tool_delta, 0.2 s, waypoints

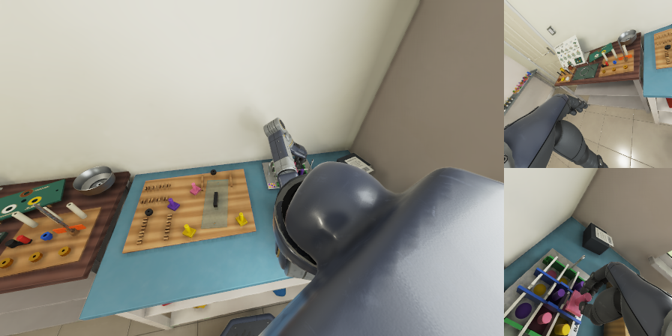R 200 582 630, 1 100 -1, 99 -1 12, 9, tips 14 33 124, 23 57 125, 6 57 125, -10 43 56, -22 42 51. L -496 319 -193, 0 100 0, 79 0 -62, 96, tips 15 12 123, 21 -106 124, 4 -106 125, -13 -107 122, -28 -104 102. Base. Head -52 44. Camera 693, 0 70 72, 100 0 0

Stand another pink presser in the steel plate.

R499500503497504500491t500507498i499496499m500497498r500500500l500500500 L500500500500500500500 B500500500
